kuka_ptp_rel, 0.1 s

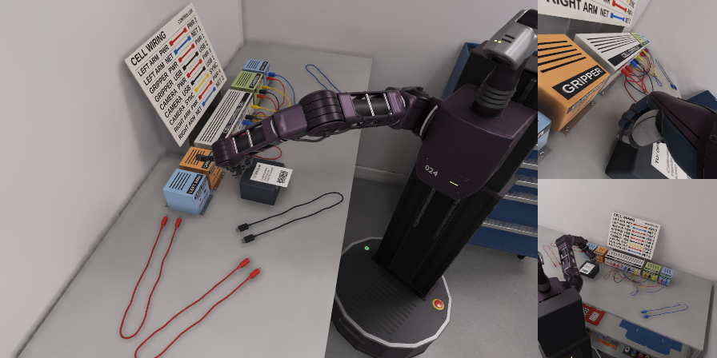R joints 111 10 141 69 0 64 -61, 438 -467 66, 1 -3 -100, -85 -53 0, 4, tips 12 31 105, 20 48 106, 5 48 105, -8 34 55, -18 33 50. Torso joints 632. Base. Camera 857 146 831, -46 -50 -73, -74 67 0

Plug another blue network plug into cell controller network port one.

PTP_REL {A1 0.15, A2 -0.15, A3 -0.02, A4 0.50, A5 0.01, A6 -0.29, A7 0.01}
GRIP(3.7)
